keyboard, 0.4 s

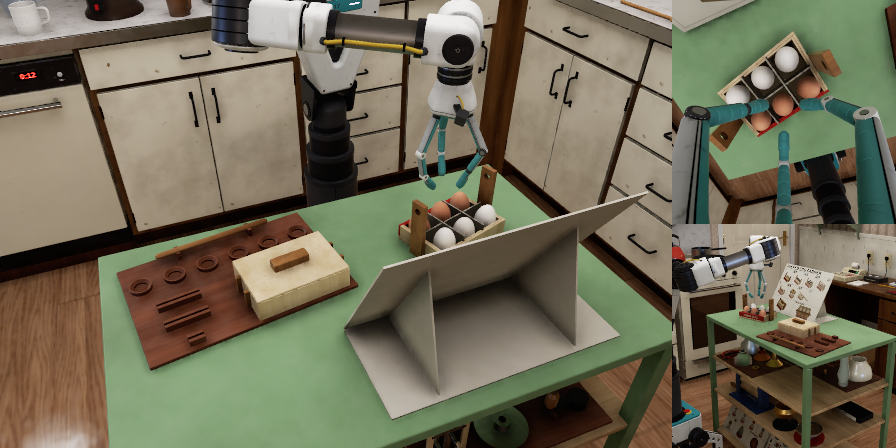R 192 601 933, 1 100 0, -88 1 48, 46, tips 0 -29 200, 26 15 200, -25 15 200. Base. Camera 737, -2 60 80, 100 3 0

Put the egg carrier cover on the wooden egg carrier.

> a85 r2 s39 e9
